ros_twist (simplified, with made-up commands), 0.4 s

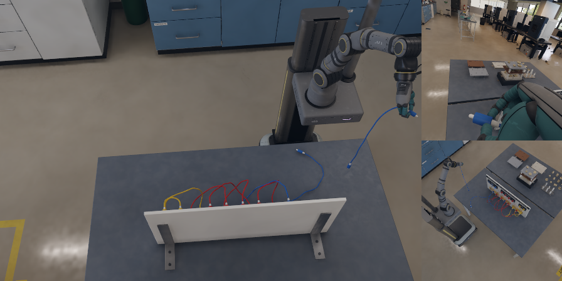R 507 109 520, 28 42 -86, 77 -63 -6, 4, tips 14 25 91, 15 45 93, 5 38 54. Base. Camera 1235 -551 1574, -54 0 -84, 6 100 -3

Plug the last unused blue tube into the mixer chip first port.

twist: {linear: {x: 0.014, y: 0.056, z: -0.106}, angular: {x: 0.06, y: -0.01, z: -0.65}}
gripper: {position: 0.000}
thumb: {thumb_x: 0.000, thumb_y: 0.000, thumb_z: 0.000}
index: {index_x: 0.000, index_y: 0.000, index_z: 0.000}
middle: {middle_x: 0.000, middle_y: 0.000, middle_z: 0.000}
cmd_vel: {linear: {x: 0.000, y: 0.000}, angular: {z: 0.000}}
